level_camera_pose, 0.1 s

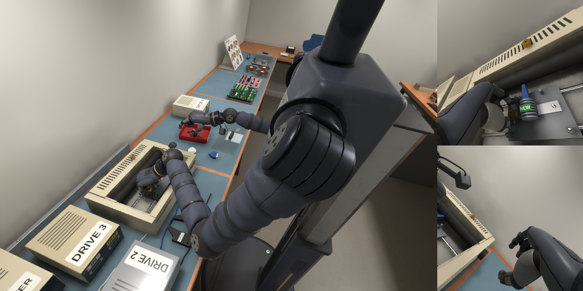R -98 584 805, -56 82 11, -83 -56 -2, 32, tips 15 14 124, 15 79 125, 6 43 74, -10 41 66, -21 39 59. L -216 702 541, 0 100 0, 100 0 0, 2, tips 6 -33 126, 24 -55 125, 6 -45 70, -10 -40 63, -21 -40 57. Base. Camera 764, 6 63 77, 100 -10 0
R476646451444582511417444498032t500500500i500500500m500500500r500500500l500500500 L446676385500600500600500500002t500500500i500500500m500500500r500500500l500500500 B500500500

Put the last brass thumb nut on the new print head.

Rm500500499 L446676385500600500600500500000t496498499i504499500l500499500
